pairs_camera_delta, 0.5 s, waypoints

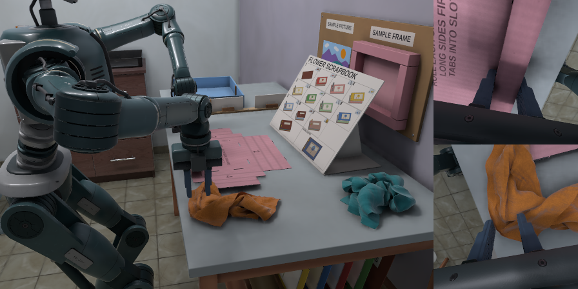R -44 111 849, 2 91 41, 99 -8 13, 34. L -84 15 1170, 7 91 41, -98 13 -12, 30. Base. Camera 503, -2 -91 -41

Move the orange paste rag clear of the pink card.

R: position x=-2 y=-21 z=+70 rotation rx=+0.4 ry=-0.2 rz=+0.3 grip=+30 | L: position x=+0 y=+9 z=+4 rotation rx=-0.1 ry=+0.0 rz=-0.1 grip=-3 | base forward=+0 left=+0 turn_left=+0.0
